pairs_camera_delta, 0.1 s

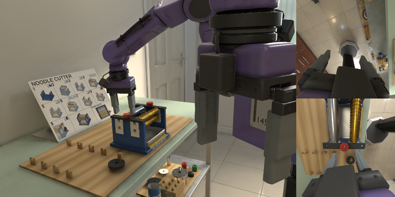R -87 43 912, 10 93 34, 94 2 -34, 55. L 105 59 294, 4 96 26, -46 -21 86, 94. Base. Camera 456, -4 -96 -26

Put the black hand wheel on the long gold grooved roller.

R: position x=-12 y=+7 z=-28 rotation rx=+3.3 ry=-18.3 rz=-11.7 | L: position x=-1 y=+0 z=+0 | base forward=+0 left=+0 turn_left=+0.0
